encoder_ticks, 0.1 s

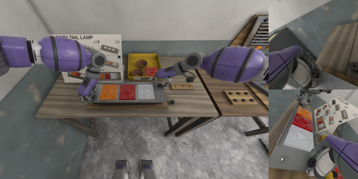R joints 96 54 -105 96 -74 37 141, 469 -158 60, 0 0 -100, 36 93 0, 27, tips 16 26 124, 24 67 125, 6 68 126, -10 43 56. L joints 105 36 -119 92 101 -97 -163, 388 237 60, 0 0 -100, 80 -60 0, 27, tips 15 -25 124, 24 -68 125, 6 -67 125, -11 -43 56. Torso joints 509. Base. Head 0 54. Camera 110 0 514, 58 0 -81, 0 -100 0
3137,2657,856,3139,1206,2470,3647,27,16,26,124,24,67,125,6,68,126,-10,43,56,3245,2462,698,3097,3200,945,191,27,15,-25,124,24,-68,125,6,-67,125,-11,-43,56,509,0,0,2048,2047,2666

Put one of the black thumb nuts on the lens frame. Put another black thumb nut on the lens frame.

3091,2595,933,3005,1360,2662,3290,33,16,22,124,24,71,125,6,71,126,-10,42,61,3226,2485,719,3025,3307,970,325,34,15,-23,124,24,-71,125,7,-71,125,-10,-40,63,510,0,0,2048,2048,2664
